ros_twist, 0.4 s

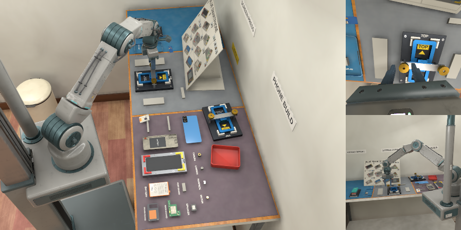R 524 420 70, 1 1 -100, -6 -100 -1, 43. Base. Camera 183 -794 1238, 22 58 -78, 94 -35 0

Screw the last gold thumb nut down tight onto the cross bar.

twist: {linear: {x: 0.000, y: 0.000, z: 0.000}, angular: {x: 0.00, y: 0.00, z: 0.73}}
gripper: {position: 0.019}
cmd_vel: {linear: {x: 0.000, y: 0.000}, angular: {z: 0.000}}
